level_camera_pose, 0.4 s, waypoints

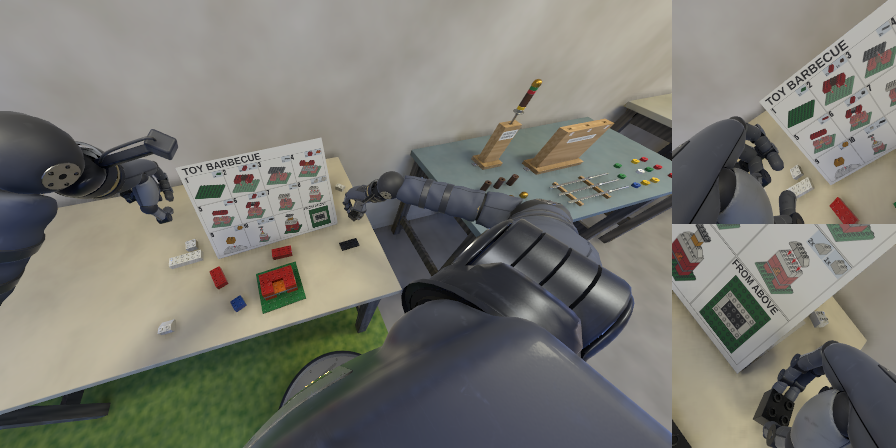R 65 607 505, 0 100 -1, -66 0 75, 26, tips 15 26 124, 23 67 125, 6 67 125, -10 40 62, -21 39 56. L -314 323 280, 0 100 0, 37 0 -93, 12, tips 18 -28 106, 17 -66 108, 6 -44 74, -10 -40 66, -22 -39 59. Base. Head -37 53. Camera 662, 0 80 60, 100 0 0
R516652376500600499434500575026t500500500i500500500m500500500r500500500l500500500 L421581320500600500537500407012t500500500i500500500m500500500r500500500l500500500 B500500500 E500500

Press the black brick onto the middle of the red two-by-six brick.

R501638362500600500441500581011t503528491i498486496m499485494r500500496l500501497 E501500
